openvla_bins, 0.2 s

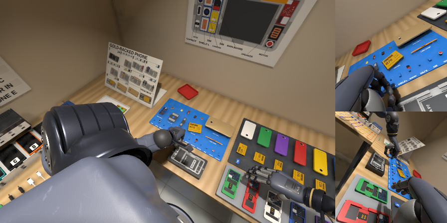R 361 294 568, -19 47 86, -70 -68 22, 96, tips 15 -12 123, 21 106 124, 4 106 125, -13 107 122, -28 104 102. L 63 159 739, 12 65 75, -46 71 -54, 0, tips 17 -36 106, 19 -52 107, 7 -44 66, -10 -41 59, -22 -41 53. Base. Head 51 51. Camera 716, 0 -63 -78

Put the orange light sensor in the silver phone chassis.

128 128 128 128 128 128 255 128 128 128 128 128 128 128 128 128 128 128 128 128 128 128 124 142 129 127 128 128 0 128 128 128 128 128 128 128 128 128 128 128 128 128 128 128 128 128 128 128 128
